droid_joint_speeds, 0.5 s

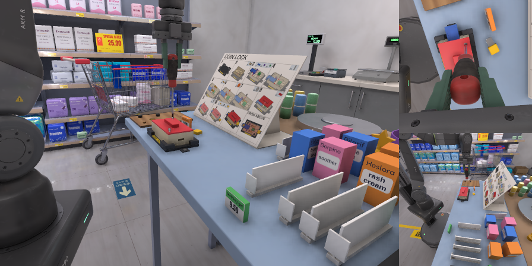R joints -51 19 74 0 87 128, 394 315 227, 0 0 -100, 97 23 0, 31. Torso joints 378. Base. Camera 370 -440 266, 14 93 -33, 99 -14 3

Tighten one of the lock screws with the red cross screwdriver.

[0.00, 0.00, 0.01, 0.00, -0.01, 1.13, 1.00, 0.000, 0.000, 0.000, 0.000]
